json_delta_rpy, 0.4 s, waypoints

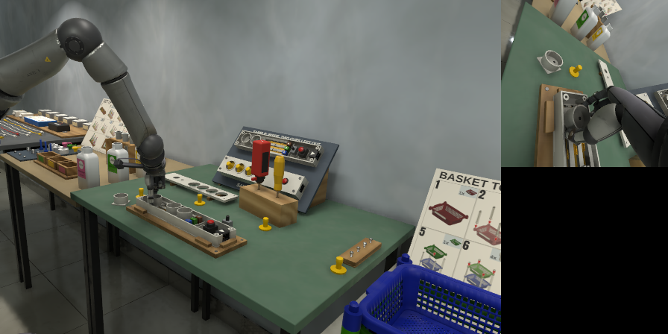R 433 -298 50, 0 -1 -100, 69 72 -1, 32, tips 12 9 105, 13 70 105, 6 37 61, -9 34 53. Base. Camera -147 -1194 433, 72 64 -26, 67 -74 5

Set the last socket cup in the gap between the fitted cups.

{"arm": {"position": {"x": -13.1, "y": 46.6, "z": 37.7}, "rotation": {"roll": 0.1, "pitch": 0.0, "yaw": 12.2}, "grip": 0.47, "thumb": {"thumb_x": 1.0, "thumb_y": -4.0, "thumb_z": 0.0}, "index": {"index_x": 0.0, "index_y": 4.0, "index_z": 0.0}, "middle": {"middle_x": 0.0, "middle_y": 0.0, "middle_z": 0.7}, "ring": {"ring_x": 0.0, "ring_y": -0.6, "ring_z": 2.6}}, "base": {"forward": 0.0, "left": -0.1, "turn_left": 0.0}}
